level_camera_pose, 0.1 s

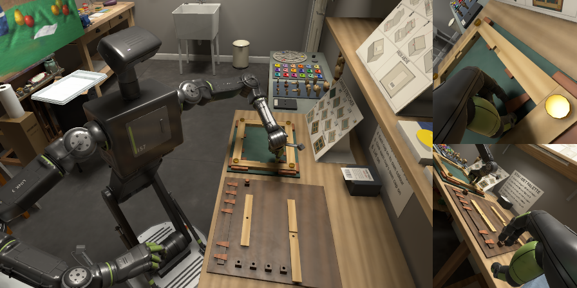R -204 774 440, 41 86 30, 70 -51 50, 36, tips 15 22 124, 24 72 125, 6 72 125, -10 40 66, -22 39 59. L 270 897 1026, -6 100 2, -33 0 -94, 9, tips 15 -31 124, 15 -65 125, 6 -43 68, -10 -41 61, -21 -40 55. Base. Camera 926, -2 61 79, 100 3 0
R449693360541586530570449550036t500500500i500500500m500500500r500500500l500500500 L568724507494600502467500406009t500500500i500500500m500500500r500500500l500500500 B500500500

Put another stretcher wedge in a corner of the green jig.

Rm500501500 L568724507494600502467500406000t501495499i501505499r500501500
